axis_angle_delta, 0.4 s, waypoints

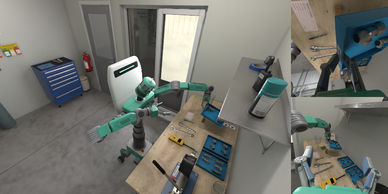R 403 -125 1355, 56 83 -7, 83 -55 6, 116. L 609 360 1126, 11 -34 -93, 99 15 6, 4. Base. Camera 743 -861 2036, -48 66 -58, 81 59 0

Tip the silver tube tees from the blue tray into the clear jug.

right position: 0.0 0.0 0.0; rotation: -0.97 -0.20 0.12 0.1
left position: -4.8 3.9 5.5; rotation: 0.65 0.75 -0.11 11.4; gripper: 0.0
base: 0.0 0.0 0.0
